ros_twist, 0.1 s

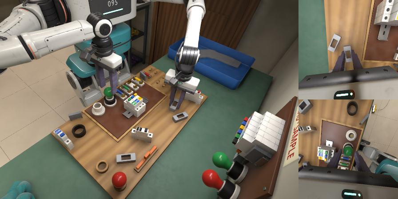R 314 -172 119, 0 0 -100, -98 -18 0, 52. L 525 35 36, 0 0 -100, -95 -30 0, 25. Base. Camera 765 -440 613, -43 52 -74, 71 70 8

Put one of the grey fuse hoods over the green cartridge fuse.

right_twist: {linear: {x: 0.061, y: -0.025, z: 0.090}, angular: {x: 0.01, y: -0.01, z: 0.56}}
right_gripper: {position: 0.038}
left_twist: {linear: {x: -0.092, y: -0.040, z: 0.090}, angular: {x: 0.00, y: 0.00, z: 0.55}}
left_gripper: {position: 0.000}
cmd_vel: {linear: {x: 0.000, y: 0.000}, angular: {z: 0.00}}
